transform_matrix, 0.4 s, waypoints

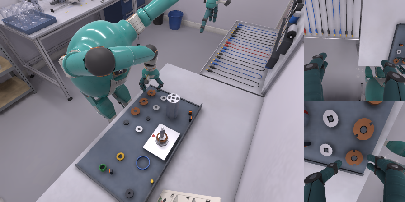R 358 -10 51, 0 1 -100, -94 -35 -1, 59, tips 0 -39 146, 12 38 147, -12 38 147. L 485 348 301, 0 0 -100, 0 -100 0, 126, tips 0 75 145, 12 -74 147, -12 -74 147. Base. Camera 748 -564 728, -38 54 -76, 83 55 -2
right matrix: 0.354 -0.935 0.005 0.358 -0.935 -0.354 0.007 -0.010 -0.005 -0.007 -1.000 0.051; gripper: 0.059; thumb: 0.000 -0.039 0.146; index: 0.012 0.038 0.147; middle: -0.012 0.038 0.147
left matrix: 1.000 0.001 0.001 0.485 0.001 -1.000 -0.001 0.348 0.001 0.001 -1.000 0.301; gripper: 0.126; thumb: 0.000 0.075 0.145; index: 0.012 -0.074 0.147; middle: -0.012 -0.074 0.147
base: 0.000 0.000 0.000

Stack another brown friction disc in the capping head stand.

right matrix: 0.355 -0.935 0.004 0.361 -0.935 -0.355 0.007 -0.011 -0.005 -0.007 -1.000 0.026; gripper: 0.060; thumb: 0.000 -0.040 0.146
left matrix: 1.000 0.001 0.000 0.485 0.001 -1.000 0.000 0.348 0.000 0.000 -1.000 0.301
